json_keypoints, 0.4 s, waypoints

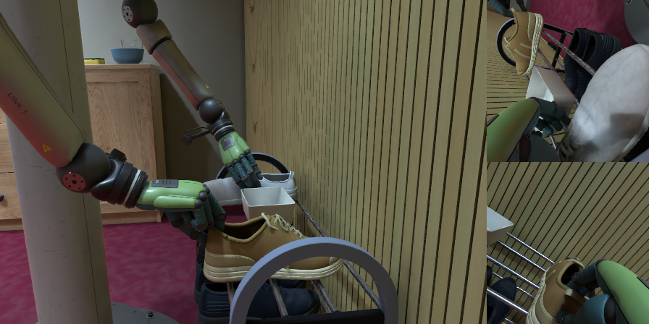R 353 -97 472, 36 21 -91, 86 29 41, 3, tips 15 39 123, 23 59 125, 7 55 125, -10 43 56, -22 42 51. L 339 299 452, 47 27 -84, -27 95 15, 72, tips 15 -4 125, 21 -90 125, 4 -91 125, -13 -91 122, -27 -89 109. Camera 536 -641 727, -21 95 -22, 98 21 -2
{"right": {"points": [309.7, -122.5, 580.6, 343.1, -100.8, 466.8, 363.3, -94.0, 476.4], "thumb": [15.5, 38.6, 123.4], "index": [22.8, 59.3, 124.9], "middle": [6.6, 54.8, 125.0], "ring": [-9.9, 43.1, 56.0], "little": [-21.9, 42.1, 50.6]}, "left": {"points": [282.7, 267.1, 552.9, 326.3, 343.1, 458.9, 351.4, 255.8, 444.9], "thumb": [15.2, -3.6, 124.7], "index": [21.3, -90.4, 125.1], "middle": [3.8, -90.6, 125.2], "ring": [-12.8, -91.0, 121.8], "little": [-27.2, -88.7, 109.3]}}

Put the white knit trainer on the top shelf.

{"right": {"points": [309.1, -122.4, 578.6, 345.0, -99.9, 465.9, 362.2, -94.2, 474.3], "thumb": [18.0, 62.6, 112.4], "index": [22.6, 50.9, 121.9], "middle": [4.9, 37.3, 114.5], "ring": [-10.2, 42.6, 55.8], "little": [-21.4, 41.7, 50.8]}, "left": {"points": [283.2, 268.2, 544.1, 326.6, 344.5, 450.3, 351.9, 257.0, 436.1], "thumb": [15.3, -3.0, 123.8], "index": [21.3, -90.6, 125.1], "middle": [3.9, -90.8, 125.2], "ring": [-12.9, -91.2, 121.8], "little": [-28.0, -92.4, 107.8]}}
